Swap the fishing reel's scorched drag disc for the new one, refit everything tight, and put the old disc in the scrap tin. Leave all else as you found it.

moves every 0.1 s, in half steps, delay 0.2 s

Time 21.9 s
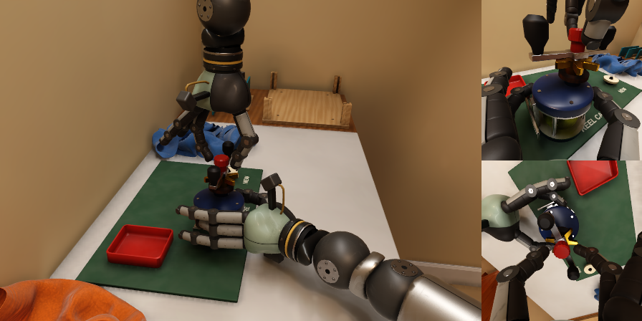C526 R492576401500600500413500550035t500473645i523603629m500525647r477603629e553479436 L492595396427507568568501573080t500551645i523422645m500454647r477422645e589583284

Rt500505498i500499501m500493498r500499501
Rt500515494i500495504m500478491r500495504
Rt500526487i500494505m500462478r500494505
Rt500532482i500494505m500454469r500494505
R503496498500498500500i500494505r500494505
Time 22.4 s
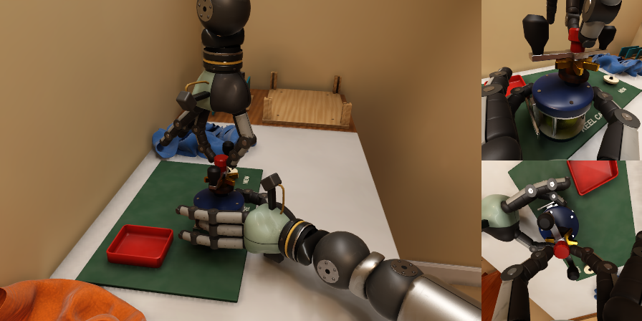C526 R492576401500600500413500550020t500480644i523599632m500518646r477599632e553479436 L492596396427507568568501573080t500551645i523422645m500454647r477422645e589583284

R503496498500488500500t500532483i500494505m500454469r500494505
R503496498500476500500t500530485i500493505m500457472r500493505
R503496498500466500500t500524489i500493504m500463479r500493504
R503496498500458500500t500518493i500493504m500471486r500493504
R502496496500456500500t500514495i500493504m500477490r500493504
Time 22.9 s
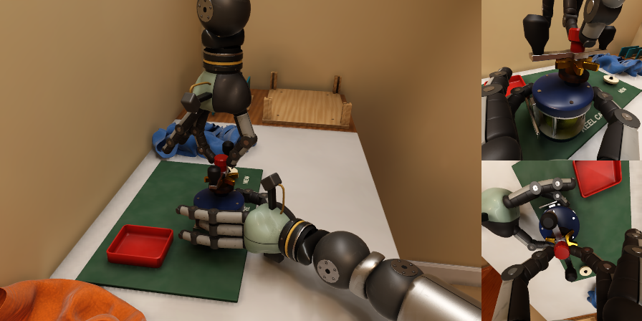C526 R492576401500600500407500536019t500481644i523590639m500518646r477590639e553478436 L492595396427507568568501573080t500551645i523422645m500454647r477422645e589583284

R502496496500456500500i500493504r500493504e496488491
R502496499500462500500i500493504r500493504
R503496498500470500500
R503496498500484500500
hold
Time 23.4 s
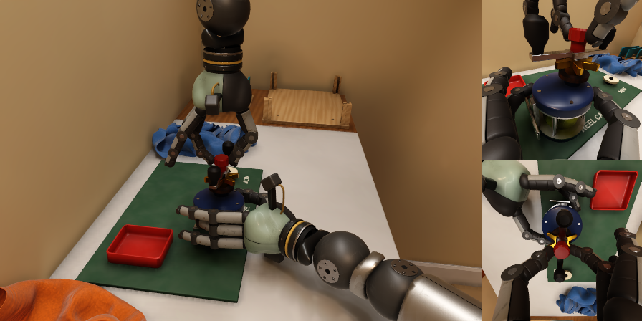C526 R492576401500600500400500499020t500480644i523580644m500518646r477580644e553476435 L492596396427507568568501573080t500551645i523422645m500454647r477422645e589583284

hold
R503496498501472502500m500478491
R503496498501440502500t500513495m500480492
R503496498500414500500t500512496m500481493
R501496497502396499500m500482493
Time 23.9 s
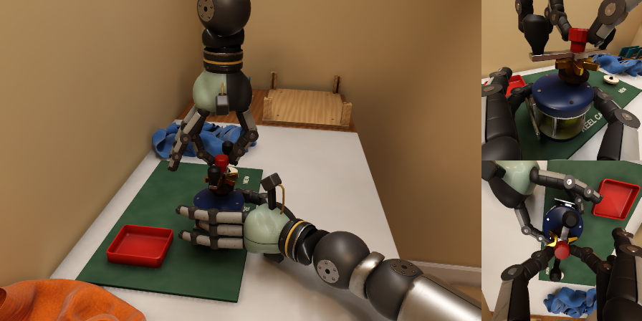C526 R492576401500600500403500476020t500480644i523579645m500518646r477579645e553475435 L492595396427507568568501573080t500551645i523422645m500454647r477422645e589583284

R501496497501388502500t500514495m500479491e495498492
R503496498501386502500t500516494m500476489
R503498498501384502500t500518493m500473488e497508499
R501496497501384502500t500520491m500470485
R501496497500384500500t500522490m500468483e496506498
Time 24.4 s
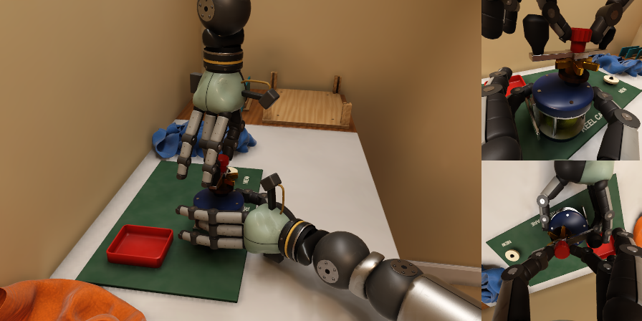C526 R492576401500600500472500404020t500480644i523579645m500518646r477579645e553473434 L492595396427507568568500573080t500551645i523422645m500454647r477422645e589583284

R502496496502386499500m500467482
R502496496501386502500e495504496
R502496496501386502500
R503496498501384502500e497506499
R502496496501384502500
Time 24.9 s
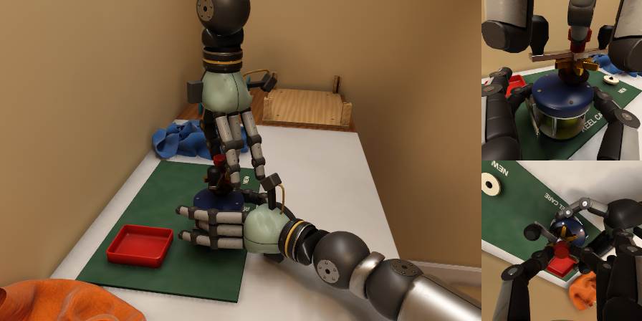C526 R492576401500600500572500431019t500480644i523579645m500518646r477579645e553473433 L492595396427507568568500573080t500551645i523422645m500453647r477422645e589583284

R501496497500386500500e496506498
R502496496500386500500
R502496496501386502500e498500497
R502496496501384502500e498500497
R502496496501384502500e497506499
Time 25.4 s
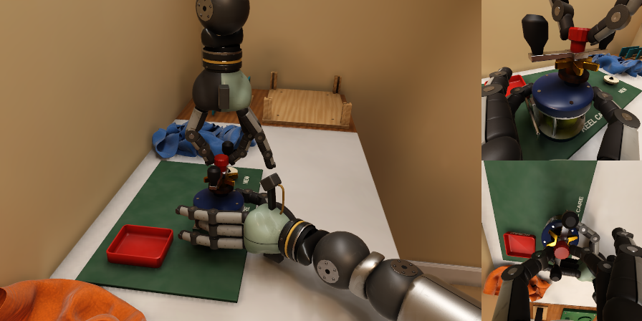C526 R492576401500600500595500531019t500480644i523579645m500518646r477579645e553473433 L492595396427507568568500573080t500551645i523422645m500453647r477422645e589583284

R503496498501384502500 L502498499
R503496498500384500500e498500497
R502496496500386500500
R502496496501386502500e497504499
R502496496501390502500t500517493m500475488
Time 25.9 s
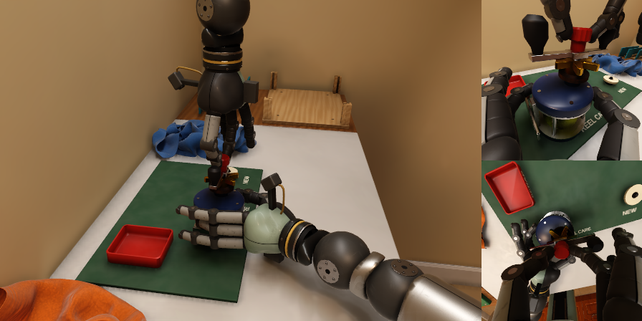C526 R492576401501600500515500599019t500480644i523579645m500518646r477579645e552473433 L492595396427507568568500573080t500551645i523422645m500453647r477422645e589583284

R503496498500406500500t500506498m500491497
R503496498500428500500t500499500m500500501
R503496498500458500500m500501500
Rt500499500
Rt500499500m500500499
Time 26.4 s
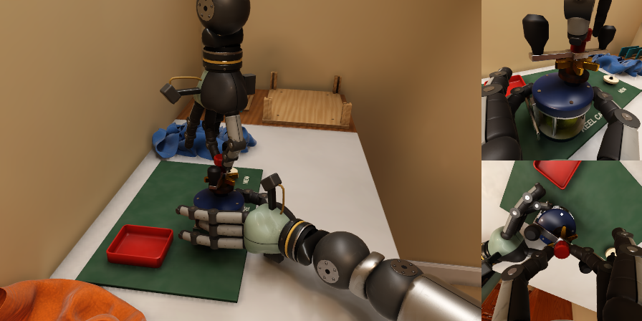C526 R492576401500600500443500582023t500479645i523579645m500520647r477579645e552471432 L492596396427507568568501573080t500551645i523422645m500453647r477422645e589583284

R503496498500502500500t500497500m500501499
R503484498500512500500t500494500i500508496m500505500r500508496
R503472498500528500500t500494500i500513492m500506500r500513492
R502478496500562500500t500496500i500516489r500516489
R502490496500594500500i500514490m500502500r500514490
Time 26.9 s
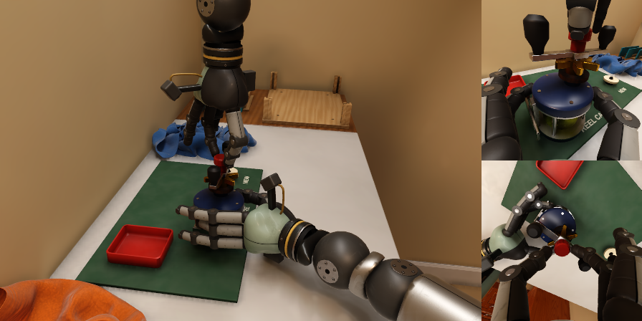C526 R492573401500600500451500587032t500474645i523585642m500524646r477585642e553470433 L492596396427507568568501573080t500551645i523422645m500454647r477422645e589583284

R502496499500608500500i500511491r500511491
R502498499500610500500i500507494r500507494
R503498498499612498500i500504496r500504496e495520503
R501498497500612500500i500503498r500503498
R501498497500610500500e498510501
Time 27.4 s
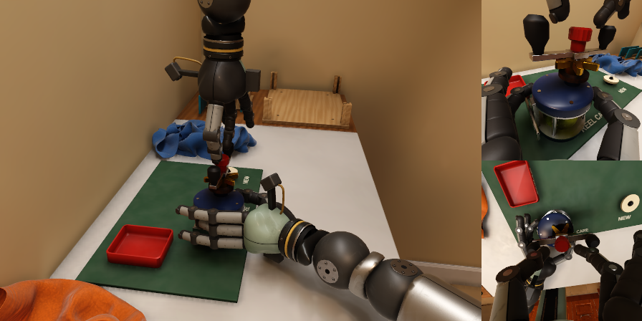C526 R492572401500600500546500589036t500473645i523601630m500526646r477601630e553475435 L492596396427507568568501573080t500551645i523422645m500453647r477422645e589583284

R503498498500610500500e498502497
R503496498500612500500
R503498498500614500500e498500497
R502500499499612498500
R502496496500610500500e497498495
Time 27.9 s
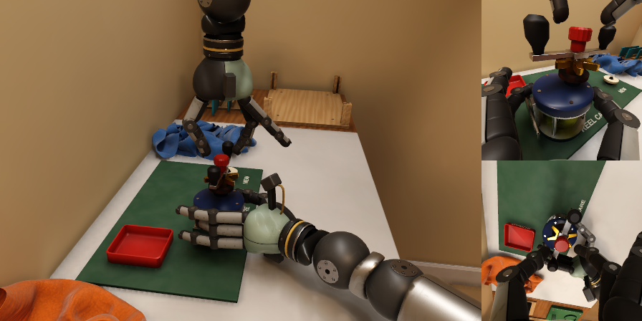C526 R492572401500600500600500503036t500473645i523603629m500526646r477603629e553477436 L492596396427507568568501573080t500551645i523422645m500453647r477422645e589583284

R503498498500612500500e498498497
R502496496500612500500e497498495
R502498499499614498500e496506498
R502498499500614500500e496506498
R503500498500614500500e498500497
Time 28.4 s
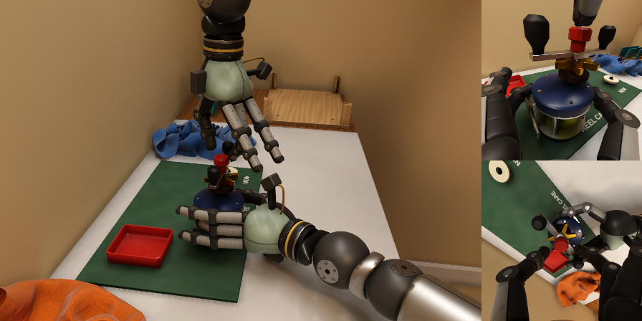C526 R492572401500600500553500415036t500473645i523603629m500526646r477603629e553477436 L492596396427507568568501573080t500551645i523422645m500454647r477422645e589583284

R502498496500612500500e498498497
R502496496500610500500e497498495
R503498498500612500500
R503498498498614501500e498500497
R502498499497614499500
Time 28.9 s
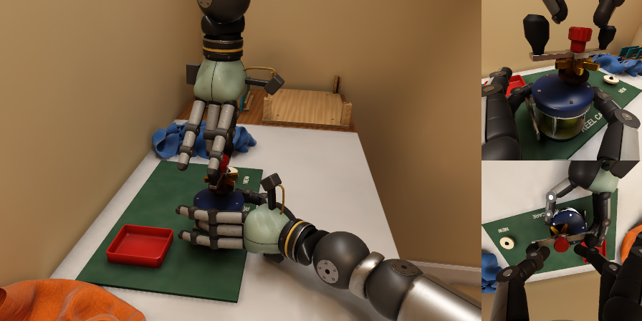C526 R492572401500600501451500413036t500473645i523603629m500526646r477603629e553477436 L492596396427507568568501573080t500551645i523422645m500454647r477422645e589583284

R501498497499610498500e497500495
R503504498500604500500t500501500m500499500e497498495
R502512496500574500500t500505500m500495500
R503524498500542500500
R502518499500516500500m500495500
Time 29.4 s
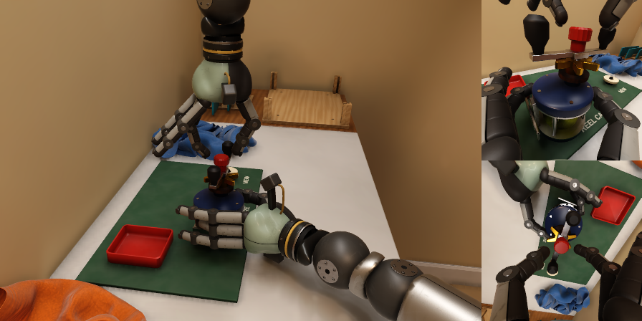C526 R492573401500600500401500489034t500474645i523603629m500525646r477603629e553477436 L492596396427507568568501573080t500551645i523422645m500453647r477422645e589583284

Rt500505500m500495500
Rm500495500
Rt500501500m500499500
R502498496500496500500t500508497i500498501m500487495r500498501
R502498496500472500500t500516493i500495504m500475488r500495504
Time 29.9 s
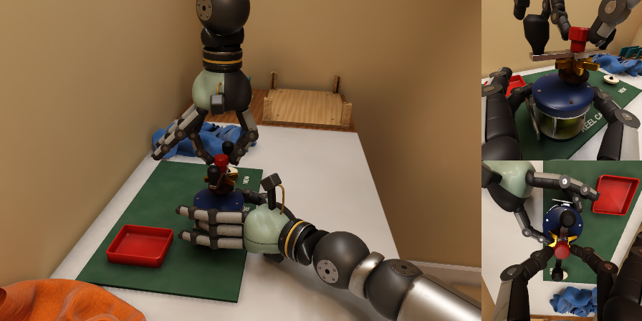C526 R492576401500600500400500496023t500479645i523603629m500520647r477603629e552479436 L492596396427507568568501573080t500551645i523422645m500453647r477422645e589583284

R503498498501444502500t500522490i500494505m500467483r500494505
R503496498501416502500i500494505r500494505e498482489
R503496498501396502500t500521491i500494505r500494505
R502496496501388502500i500494505r500494505
R501496497500386500500i500493505r500493505
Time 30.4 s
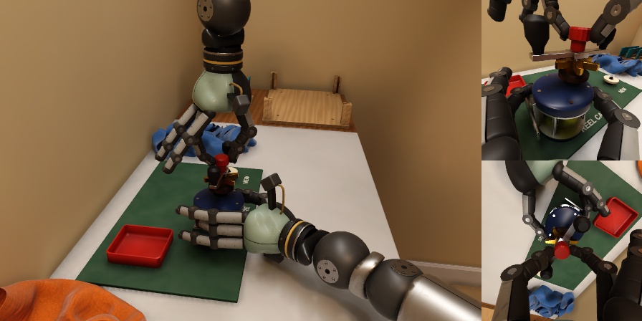C526 R492576401500600500420500440019t500480644i523595635m500517645r477595635e553476435 L492596396427507568568501573080t500551645i523422645m500453647r477422645e589583284

R502496499502384499500
R502496499501384502500e497498495
R502496496501386502500i500497502r500497502e497504499
R503496498501386502500i500497502r500497502e496504498
R503496498501384502500
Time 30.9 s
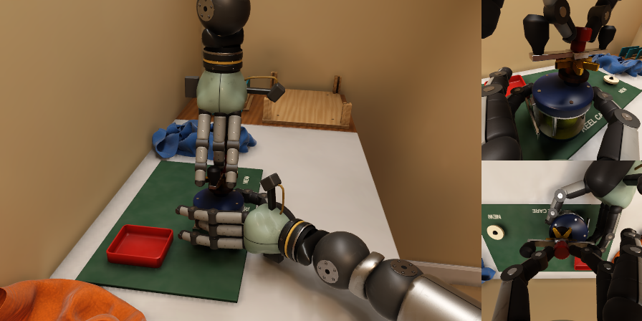C526 R492576401500600500516500401019t500480644i523588640m500517645r477588640e553473434 L492595396427507568568500573080t500551645i523422645m500453647r477422645e589583284

R502496496500386500500e497502495
R502496496503386501500
R502496496501386502500e497506499
R502496496500384500500
R502496499500384500500e497506499
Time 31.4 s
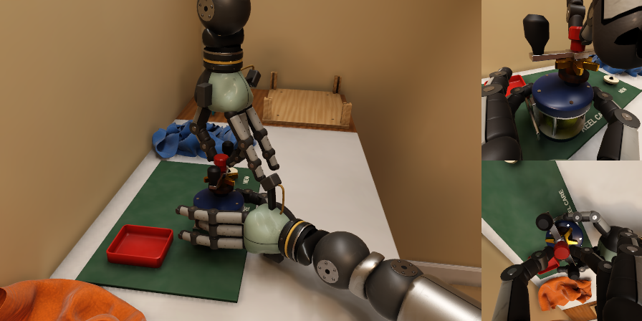C526 R492576401500600500595500468019t500480644i523586642m500517645r477586642e553473433 L492595396427507568568500573080t500551645i523422645m500453647r477422645e589583284

R502496496501384502500
R502496496501386502500e497506499
R502496496501386502500
R503496498501384502500e497504499
R503496498501384502500
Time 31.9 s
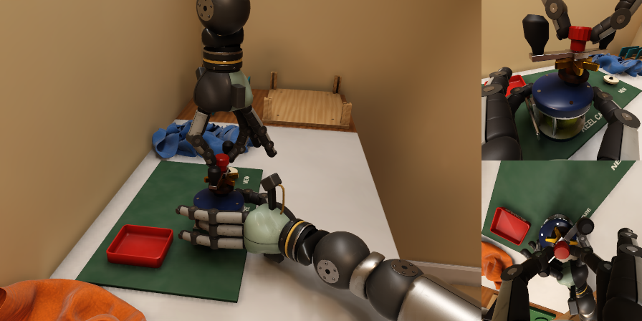C526 R492576401500600500573500569019t500481644i523586642m500517645r477586642e553473433 L492595396427507568568500573080t500551645i523422645m500453647r477422645e589583284

R503496498500386500500e499502498
R503496498500384500500
R503496498500390500500t500516494m500476489
R503496498501406502500t500506498m500491497
R503496498501428502500t500499500m500500501
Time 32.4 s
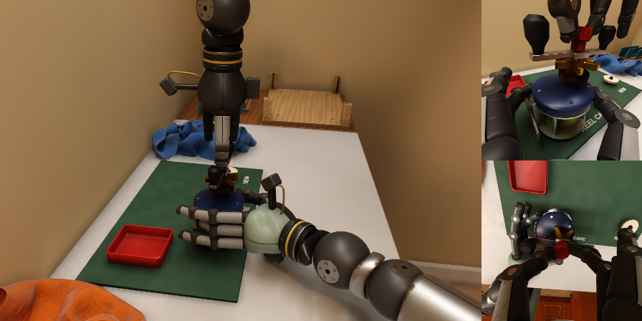C526 R492576401500600500474500596019t500480644i523586642m500518646r477586642e553472432 L492596396427507568568501573080t500551645i523422645m500454647r477422645e589583284

R503496498500460500500m500501500
Rt500499500
Rt500499500m500500499
R502496499500502500500t500497500m500502499
R503484498500512500500t500495500m500503500
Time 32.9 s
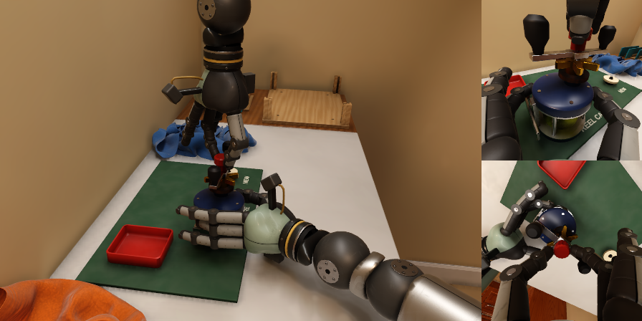C526 R492576401500600500443500582024t500478644i523586642m500520646r477586642e553470431 L492596396427507568568501573080t500551645i523422645m500454647r477422645e589583284

R502472496500528500500t500496500m500503500
R502476496500560500500i500507495m500503500r500507495
R502488499500592500500t500498500i500512492m500503500r500512492
R502496499500608500500i500512491r500512491
R503498498500612500500i500510493m500502501r500510493
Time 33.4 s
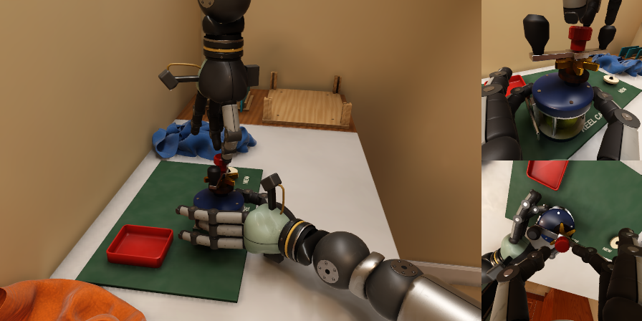C526 R492571401500600500484500599032t500474644i523591639m500524646r477591639e554470433 L492596396427507568568501573080t500551645i523422645m500453647r477422645e588583284

R503498498500612500500i500507494r500507494
R502500496499612498500
R501498497499612498500i500502498r500502498e494520502
R502498499500612500500i500504496r500504496e498498497
R503498498500612500500i500504496r500504496
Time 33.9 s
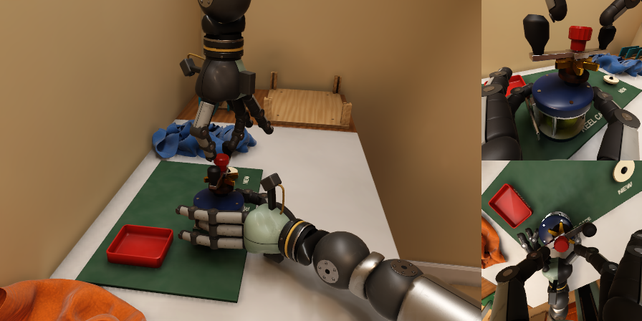C526 R492572401500600500578500563035t500473644i523599632m500526647r477599632e553477436 L492596396427507568568501573080t500551645i523422645m500453647r477422645e589583284

R502498496500612500500e498500497
R503498498500614500500t500499501i500503498r500503498e497500495
R502496496500610500500e494504494
R502498499499610498500i500503497r500503497e495504496
R502498499499612498500e496506498
